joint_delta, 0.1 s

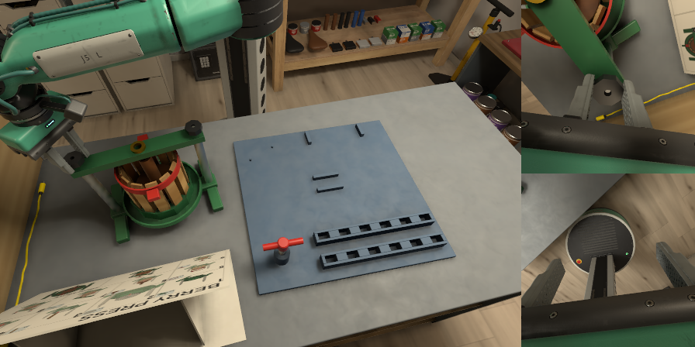R joints 94 42 -81 132 -80 97 -90, 402 -135 330, 0 0 -100, 0 -100 0, 110. L joints 90 4 -94 59 91 -87 -40, 705 -28 234, 0 1 -100, 100 -9 0, 33. Torso joints 758. Base. Camera 923 426 684, -53 -18 -83, -30 95 -2

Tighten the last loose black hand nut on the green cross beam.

R496502497503494497500500 L493494506491498497203490 T504 B500500500
